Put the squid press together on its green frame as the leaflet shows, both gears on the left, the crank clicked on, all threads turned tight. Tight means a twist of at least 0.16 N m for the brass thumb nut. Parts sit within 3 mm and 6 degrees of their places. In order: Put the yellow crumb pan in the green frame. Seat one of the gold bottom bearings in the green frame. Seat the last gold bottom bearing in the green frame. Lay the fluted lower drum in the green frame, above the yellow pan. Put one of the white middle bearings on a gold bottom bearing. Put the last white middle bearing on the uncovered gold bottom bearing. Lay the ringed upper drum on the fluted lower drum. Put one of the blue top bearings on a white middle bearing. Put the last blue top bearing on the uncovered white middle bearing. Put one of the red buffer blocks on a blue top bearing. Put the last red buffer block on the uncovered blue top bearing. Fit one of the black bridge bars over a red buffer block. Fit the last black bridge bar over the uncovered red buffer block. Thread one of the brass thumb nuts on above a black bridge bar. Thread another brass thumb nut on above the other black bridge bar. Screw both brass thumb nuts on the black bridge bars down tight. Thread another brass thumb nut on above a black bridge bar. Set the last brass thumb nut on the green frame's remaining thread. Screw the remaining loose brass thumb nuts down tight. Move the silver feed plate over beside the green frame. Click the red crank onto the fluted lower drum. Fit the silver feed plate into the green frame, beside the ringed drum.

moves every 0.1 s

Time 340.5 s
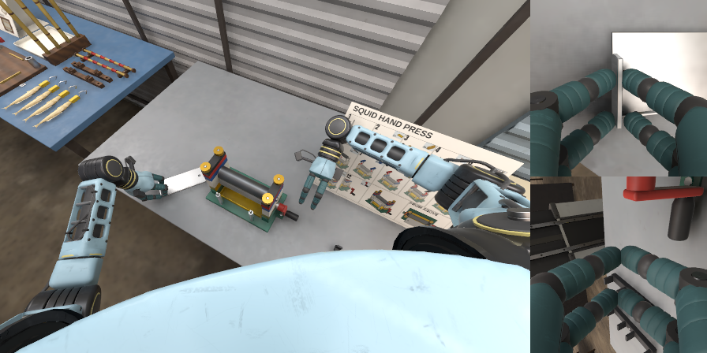C562 R532639304463555426527583549000t518495630i519508631m481506630r481493630e599588288 L407663324515597519590478538002t519510632i519491632m481490632r481512631e411609238

Li500500499m500500499
Li500499500
Lr500494500
hold
Rr500504499 Lt500498499i500502499r500497499
Lt500485492i500522488m500521489r500478488
Lt500473483i500538472m500537473r500462471
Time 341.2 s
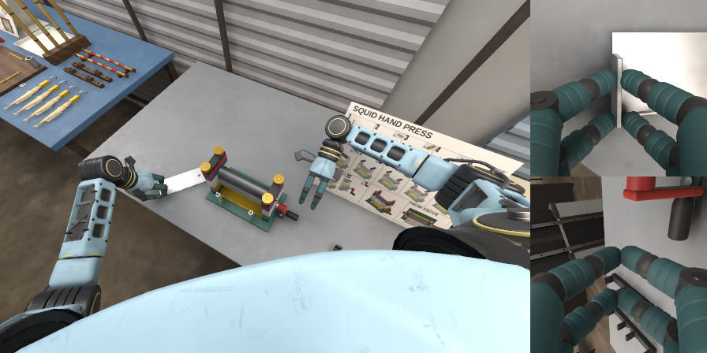C562 R532639304463555426527583549000t518495630i519508631m481506630r481493630e599588288 L407663324516597519590478539000t519508630i519493630m481492630r481507630e411609238

Rm500496499 Lt500467475i500544458m500544459r500454457
Li500543460m500542461r500459463
Lt500469477
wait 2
L499492499500501500500
L498479499500502501500
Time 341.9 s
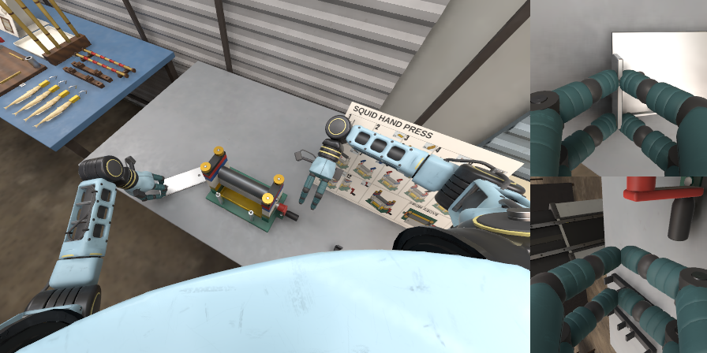C562 R532639304463555426527583548000t518495630i519508631m481506631r481493630e599588288 L407663324515597518590479538000t519507630i519494630m481493629r481506629e411609238

Rr500503498 L495456498500506501500e485491502
Rt500502499 L491437497500510501500
L488422493499515500500
Ri500496498 L487415488499519500500e467475511
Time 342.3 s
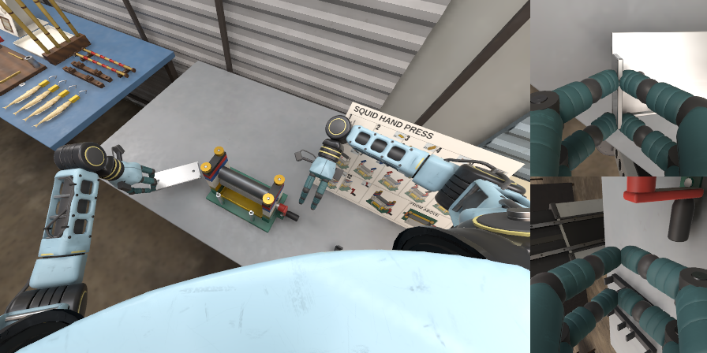C562 R532639304463555426527583548000t518495630i519508631m481506631r481493630e600588288 L406649323515597517593480532000t519507630i519494630m481493629r481506629e406606238

L494414480498522500500e456464504
L506418471498524500500e449455496
Ri500496499 L527431462498526500500e451451488
L547448455498527499500r500460465e457451485
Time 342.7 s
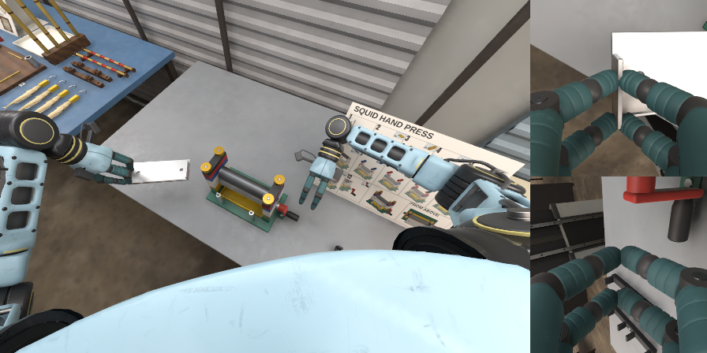C562 R532639304463555426527583548000t518495630i519508630m481506631r481493630e600588288 L406620315517598512598482506000t519507630i519494630m481493629r481506629e391593237

L564471454497527498500e467457488
L575492457496526497500e483476497
L580511464497525497500
L581525474498524496500
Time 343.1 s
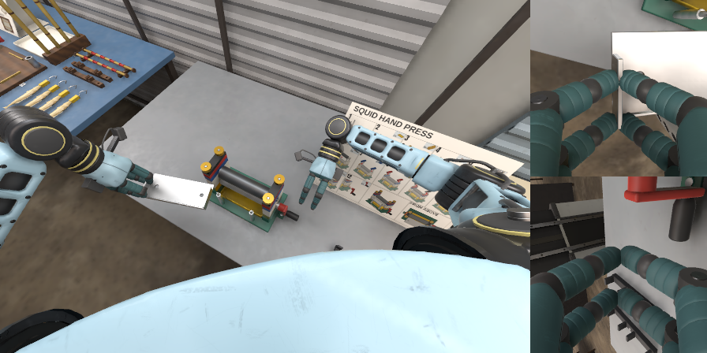C562 R532639304463555426527583548000t518495630i519508631m481506631r481493630e600588288 L425614304519598506597482481000t519507630i519494630m481493629r481507629e384584236

Rm500497498 L576538488498522496500
L567546502499520496500
L549547515499515497500
L532541521500510498500
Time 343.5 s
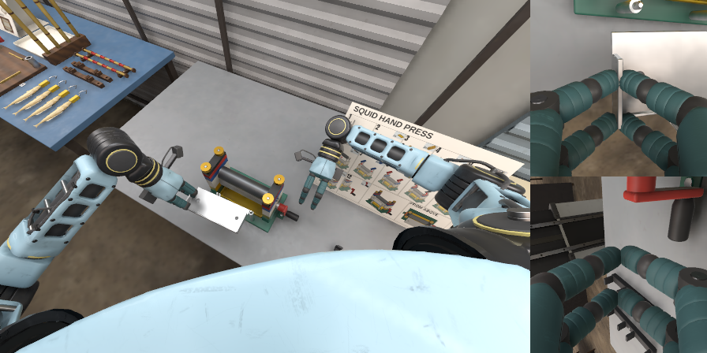C562 R532639304463555426527583549000t518495630i519508631m481506630r481493630e600588288 L450628301523597498588478458000t519507630i519494630m481493629r481507629e393594243

Ri500497498 L516528517
hold
Rr500503499 L502506503
hold
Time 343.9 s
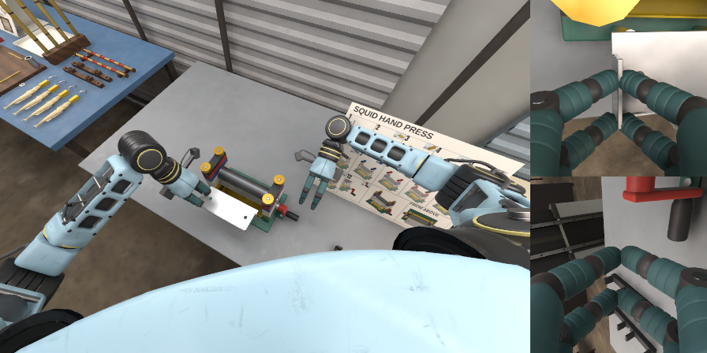C562 R532639304463555426527583548000t518495630i519508630m481506630r481493630e600588288 L454635306523597497586478454000t519507630i519494630m481493629r481507629e397597247

hold
hold
L503500505500500499500
L506500511500501498500
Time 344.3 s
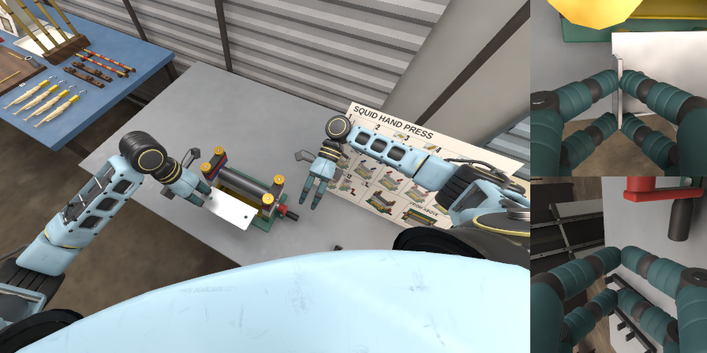C562 R532639304463555426527583548000t518495630i519508630m481506630r481493630e600588288 L454636306524597497586478454000t519507630i519494630m481493629r481507629e397597247

L509501515
L510501516501501498500t500468476r500460466
L507500512
hold
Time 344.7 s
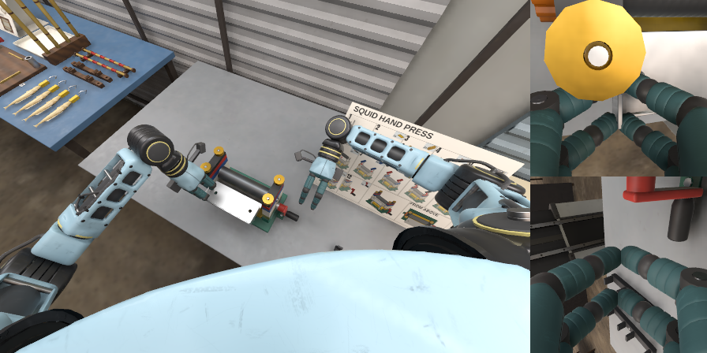C562 R532639304463555426527583548000t518495630i519508630m481506630r481493630e600588288 L457636311525597497585476453000t519507630i519494630m481493629r481507629e400598251

hold
L500499499
hold
hold
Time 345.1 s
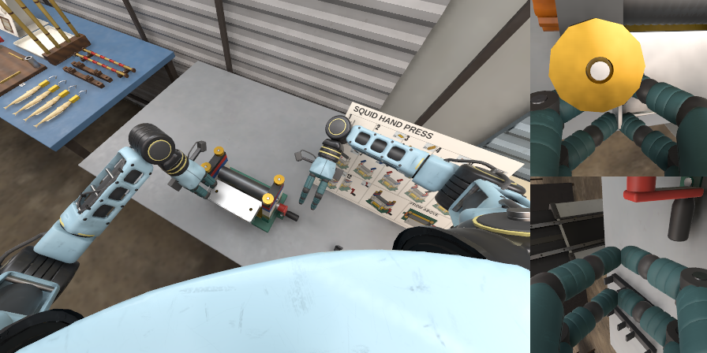C562 R532639304463555426527583548000t518495630i519508630m481506630r481493630e600588288 L457636312525597497585476453000t519507630i519494630m481493629r481507629e401598252

L500501499
L500503499
L500504499
L500505499
